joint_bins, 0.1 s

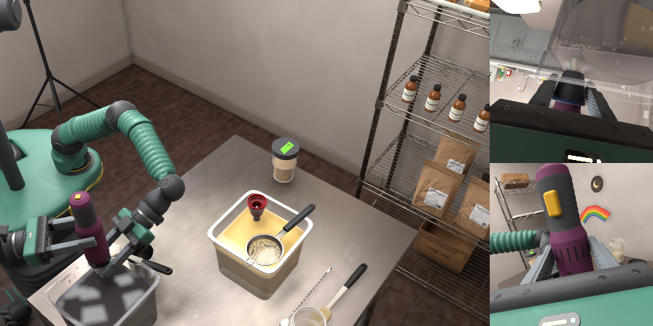R joints 20 16 18 107 106 65 -128, 594 0 1271, 51 86 6, 86 -51 0, 61. L joints 27 49 47 64 29 75 86, 594 1 1135, -4 -88 -48, 100 -5 0, 51. Torso joints 605. Base. Camera 1385 -259 2210, -52 50 -69, 69 72 1

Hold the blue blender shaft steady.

128 130 128 128 127 130 127 117 128 128 128 128 128 128 128 95 128 128 128 128
